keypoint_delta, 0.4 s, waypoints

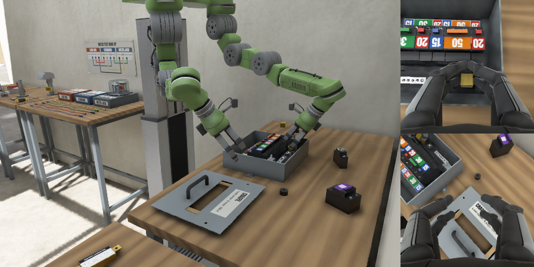R 95 333 822, 55 82 12, 22 0 -98, 51, tips 19 -34 147, 18 34 147, -18 34 147, -18 -34 147. L 341 416 1082, -43 85 30, 58 0 82, 0, tips 18 6 146, 18 -6 146, -18 -19 146, -18 18 147. Base. Camera 485, -1 32 95, 100 4 0

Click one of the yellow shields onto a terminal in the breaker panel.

R500500500500501504502500495t500500500i500500500m500500500r500500500 L497511502500501500500501500t500463467i500549448m500553457r500446456 B500500500
